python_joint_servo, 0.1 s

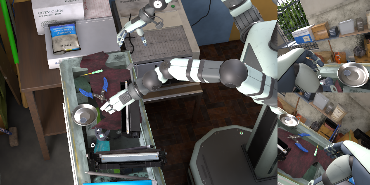R joints 145 37 53 99 57 -11 -13, 559 -188 158, 4 25 -97, 99 -16 0, 81, tips 13 -11 103, 17 89 104, 3 89 106, -10 90 103. L joints 132 -5 32 74 38 3 39, 705 51 116, 47 -33 -82, -78 -60 -21, 18, tips 14 -18 91, 14 -61 91, 6 -36 62, -8 -34 55. Torso joints 702. Camera 828 1009 1500, -15 -58 -80, -98 21 2
right.servo_j([2.527, 0.650, 0.931, 1.726, 0.986, -0.196, -0.232])
right.gripper.move(0.081)
right.move_thumb(0.013, -0.011, 0.103)
right.move_index(0.017, 0.089, 0.104)
right.move_middle(0.003, 0.089, 0.106)
right.move_ring(-0.010, 0.090, 0.103)
left.servo_j([2.303, -0.091, 0.562, 1.286, 0.660, 0.044, 0.687])
left.gripper.move(0.018)
left.move_thumb(0.014, -0.018, 0.091)
left.move_index(0.014, -0.061, 0.091)
left.move_middle(0.006, -0.036, 0.062)
left.move_ring(-0.008, -0.034, 0.055)
torso.move(0.702)

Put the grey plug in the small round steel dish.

right.move_index(0.017, 0.089, 0.105)
right.move_middle(0.004, 0.090, 0.106)
left.servo_j([2.312, -0.088, 0.564, 1.299, 0.663, 0.042, 0.688])
left.move_thumb(0.014, -0.017, 0.091)
left.move_ring(-0.008, -0.034, 0.056)
